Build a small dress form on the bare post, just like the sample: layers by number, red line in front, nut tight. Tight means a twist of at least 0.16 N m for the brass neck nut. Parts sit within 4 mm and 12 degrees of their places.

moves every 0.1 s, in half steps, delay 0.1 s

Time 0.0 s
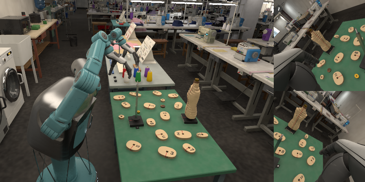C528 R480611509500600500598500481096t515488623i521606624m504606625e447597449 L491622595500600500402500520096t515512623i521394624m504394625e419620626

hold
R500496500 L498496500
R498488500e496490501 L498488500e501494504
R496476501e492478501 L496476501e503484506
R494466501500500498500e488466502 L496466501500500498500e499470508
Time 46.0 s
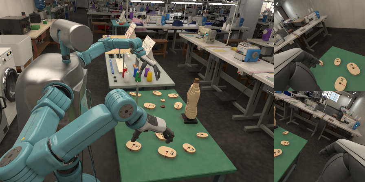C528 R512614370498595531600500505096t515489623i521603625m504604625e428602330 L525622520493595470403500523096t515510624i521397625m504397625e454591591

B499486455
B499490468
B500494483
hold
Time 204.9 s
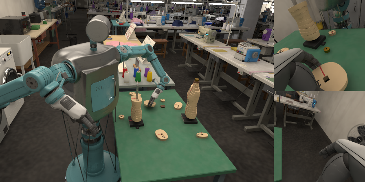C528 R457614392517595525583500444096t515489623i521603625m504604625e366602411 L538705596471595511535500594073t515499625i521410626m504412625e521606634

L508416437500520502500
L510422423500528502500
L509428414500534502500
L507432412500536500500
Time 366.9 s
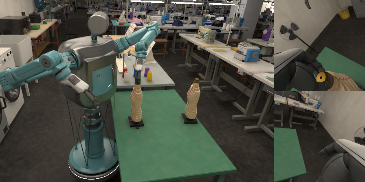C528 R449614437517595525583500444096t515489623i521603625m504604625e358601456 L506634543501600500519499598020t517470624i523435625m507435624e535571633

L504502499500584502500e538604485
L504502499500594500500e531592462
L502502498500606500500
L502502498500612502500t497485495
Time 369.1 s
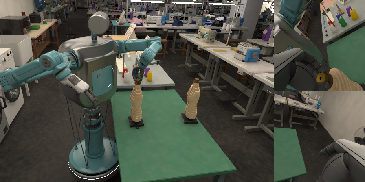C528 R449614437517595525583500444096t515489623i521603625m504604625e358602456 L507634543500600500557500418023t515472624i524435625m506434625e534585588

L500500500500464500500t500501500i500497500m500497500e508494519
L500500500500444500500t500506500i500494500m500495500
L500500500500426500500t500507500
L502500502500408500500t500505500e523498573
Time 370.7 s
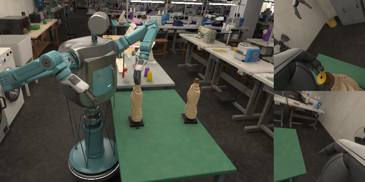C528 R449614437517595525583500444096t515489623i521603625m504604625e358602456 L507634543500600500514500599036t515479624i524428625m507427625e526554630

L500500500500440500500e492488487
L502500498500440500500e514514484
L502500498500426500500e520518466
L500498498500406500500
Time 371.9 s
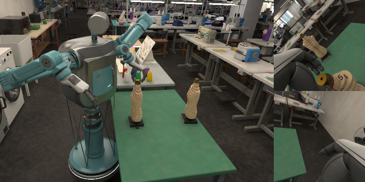C528 R449614437517595525583500444096t515489623i521603625m504604625e358602456 L507634542500600500404500472036t515479624i524428625m507427625e513550587

L500500502500390500500e482516453
L500500502502390500500t500499500e455492458
L500500500502400500500t500493500i500505500m500506500e422470460
L498498498500414500500t500490500i500510500m500510500e412470463
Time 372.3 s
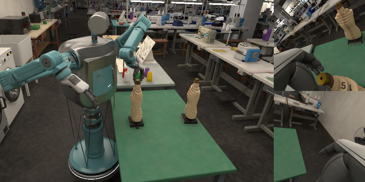C528 R449614437517595525583500444096t515489623i521603625m504604625e358601456 L507634543500600501453501412036t515479624i524428625m507427625e504548578

L499498496498436500500t500496499i500501500m500501500e433482471
L500500498498458500500t501491498i500502499m500502499e458492481
L502500500500480500500t502486496i499503499m499503498
L500500502500498500500t502485496i499506499m499506498
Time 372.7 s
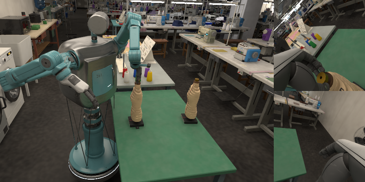C528 R449614437517595525583500444096t515489623i521603625m504604625e358601456 L507634542500600500493500400024t515472624i524433624m507432624e494546574

L500500502500514502500t502484496i499506499m499506498
L499500504500526502500i499506499m500507499e515500512
L499500504502546500500i499506499e534504520
L499500504502568500500t501484495i499507498m500506498e553508529
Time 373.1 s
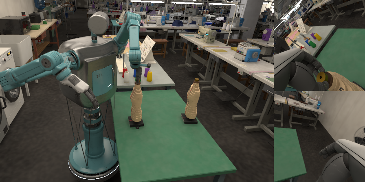C528 R449614437517595525583500444096t515489623i521603625m504604625e358602456 L507634542500600500482500402020t516470624i523435625m506435624e496546576

L501502504500588500500t500484495e572516537
L501502504500600500500e571518541
L502500502498606500500
L502500502500608500500
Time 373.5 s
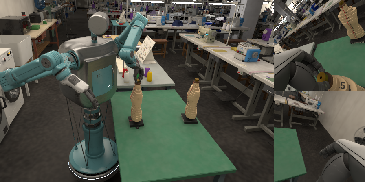C528 R449614437517595525583500444096t515489623i521603625m504604625e358602456 L507634542500600500427500431020t516471624i523436624m506436624e508548583

L502500502500610500500
L504500502500610500500t498483495i500505499e554510569
L504500502500608500500
L504500501498608500500
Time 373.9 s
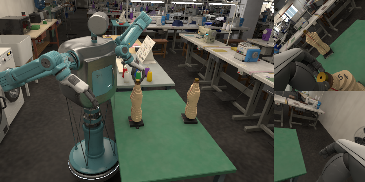C528 R449614437517595526583500444096t515489623i521603625m504604625e358602456 L506634542500600501400500501020t516471624i523435624m506436624e517549597

L504500501498608500500
L504500501498608500500
L504500501498608500500e550550613
L504500501498608500500
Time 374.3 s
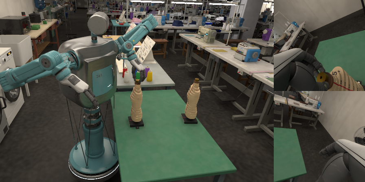C528 R449614437517595525583500444096t515489623i521603625m504604625e358602456 L506634543499600501428499570019t515471624i524436625m506436624e528557618

L504500501498602500500
L504500499498590500500e516542565
L502500498498582500500
L502500498498580500500e521550527
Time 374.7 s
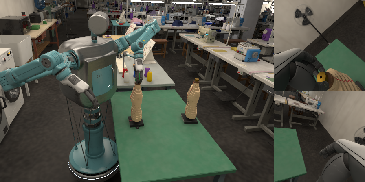C528 R449614437517595525583500444096t515489623i521603625m504604625e358602456 L507634543500600501488499599019t515470624i524435625m506435624e532565631

L502500498496578499500e534580516
L502500498498582500500e540600499
L502500498498592500500e539606475
L502500498498600500500
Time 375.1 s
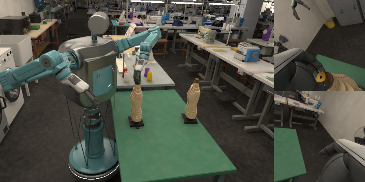C528 R449614437517595525583500444096t515489623i521603625m504604625e358602456 L507634543500600501543499590019t515469624i524435625m506435624e540583631

L502500498498594500500
L500500498498580500500t498485495i499507498m501506499
L500500498498556500500
L500500498500536500500
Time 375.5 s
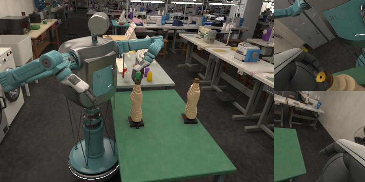C528 R449614437517595525583500444096t515489623i521603625m504604625e358602456 L507634543500600500587500549019t514469624i524435625m506434624e542591621

L500500498500518500500
hold
hold
L498500500t500490497i499504499m500504499
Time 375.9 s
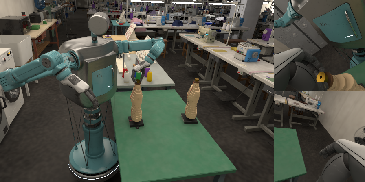C528 R449614437517595525583500444096t515489623i521603625m504604625e358602456 L507634543499600501592500539019t513469624i524435625m507434625e542592618

L498502500498498498500t500498500i500501500m500501500
L500502500498494498500t500501500i500499500m500499500
L500500500498488500500t500501500i500498500m500498500e498494512
L500500498500478500500t500501500i500497500m500498500
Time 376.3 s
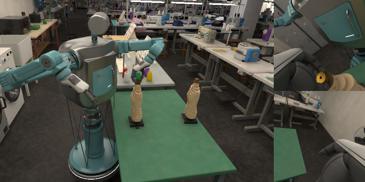C528 R449614437517595525583500444096t515489623i521603625m504604625e358602456 L507634543500600500590500543023t513472624i524434625m507433625e542591620

L500500500500466500500t500501500i500497500m500497500
L500500500500444500500t501506500i500494500m500495500
L500500500500426498500t502507500i500496500e491474553
L500500500500418498500i500497500e485456553
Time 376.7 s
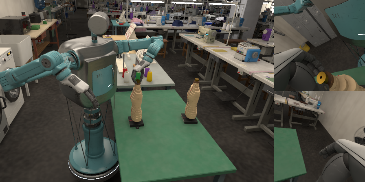C528 R449614437517595525583500444096t515489623i521603625m504604625e358602456 L507635543500600501568499573033t514477624i524429625m507429625e541588628

L500500500498414500500t501503500e481446542
L500498500498412502500
L500498500500414502500
L498498500500414500500i499499500e485448488
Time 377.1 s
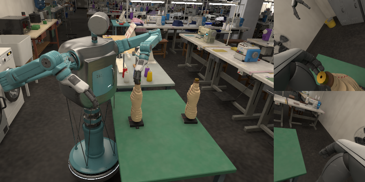C528 R449614437517595525583500444096t515489623i521603625m504604625e358602456 L507635543500600500513500599036t515480624i524428625m507428625e538578634

L500500500500410500500
L500498498500406500500e487448446
L500500498500400500500
L500500498500394500500e475444398
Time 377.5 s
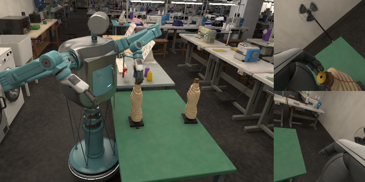C528 R449614437517595525583500444096t515489623i521603625m504604625e358602456 L507635543500600501449499586037t515480624i523427625m507428625e535567623

L500498498498390500500
L500498500500388498500e457456382
L498500500502388498500
L498500500502390500500i500499500e450480399
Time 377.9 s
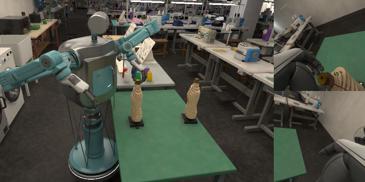C528 R449614437517595525583500444096t515489623i521603625m504604625e358602456 L507634543500600500403500524037t515480624i523427625m507428625e527558600

L498500500500398500500t500494500i500505500m500506500
L498500500500410500500t500489500i500510500m500510500
L498502500502432500500i500510500m500505500
L500500500502454500500t500496500i500504500m500505500
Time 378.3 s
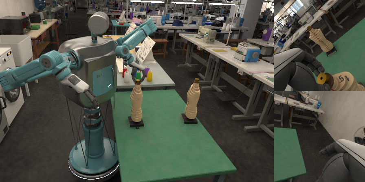C528 R449614437517595525583500444096t515489623i521603625m504604625e358602456 L507634543500600500408500462023t514473625i524435625m507435625e520558587

L502500500500476500500t501500500i500499500m499501500
Lt502492498i500502499m499504499
L500500500500506500500t503485496i499505499m499506498
L500500500500514500500t502486496
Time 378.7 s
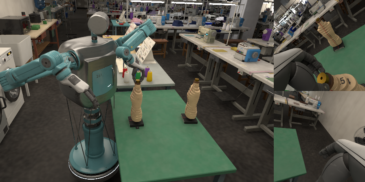C528 R449614437517595525583500444096t515489623i521603625m504604625e358602456 L507634543500600500412500453021t514473624i524436625m506436625e520558586

L502500500500522500500t502486496i499505499m500506498
L502500500500534500500t502485496i499506498m500507497
L502500500500540500500t502483495i499507498
L502500500500540500500t501483495
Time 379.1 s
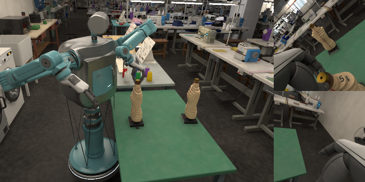C528 R449614437517595525583500444096t515489623i521603625m504604625e358602456 L507634543500600500404500473020t515472624i523436625m506437625e522558589

L502500500500534500500
L502500500500524500500t500483495
L502500498500514500500
hold
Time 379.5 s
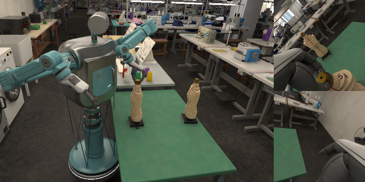C528 R449614437517595525583500444096t515489623i521603625m504604625e358602456 L507635543500600500400500491020t515472624i523436625m506438625e523558592

hold
L502500500t500479493i499509497m500508497
L502500502500504500500t501471489i499513496m500512495
L502500502500514500500t502470488i498513495
L502500502500522500500t502469488i498515495m499514494
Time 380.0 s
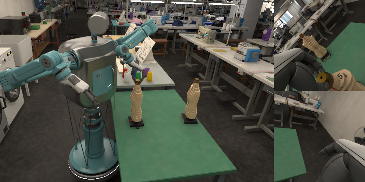C528 R449614437517595525583500444096t515489623i521603625m504604625e358602456 L507635543500600500400500494019t515471624i524437625m506438624e524558593

L502500502500528500500e507496523
L502500500500530500500
L502500502500530500500
L502500502500530500500
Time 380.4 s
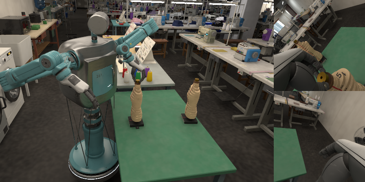C528 R449614437517595525583500444096t515489623i521603625m504604625e358602456 L507635543500600500401500514018t515471624i524437625m505438624e526558598

L502500502500532500500
L502500502500532500500
L502500502500530500500
L502500502500530500500
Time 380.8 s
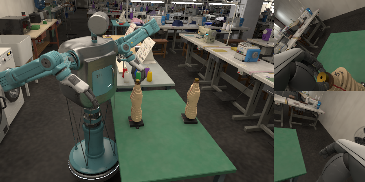C528 R449614437517595525583500444096t515489623i521603625m504604625e358602456 L507634543500600500406500535018t515471624i524437625m505438624e528559603

L502500500500530500500t500469487
L502500500500532500500
L502500500500532500500
L502500500500532500500e510508535
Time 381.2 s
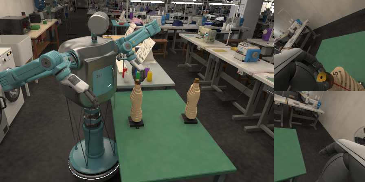C528 R449614437517595525583500444096t515489623i521603625m504604625e358602456 L507634543500600500416501554018t516471624i524437625m505439624e531562610

L502500500500530500500t498470488m501512495
L502500500500532500500
L500500500500532500500
L500500500500532500500
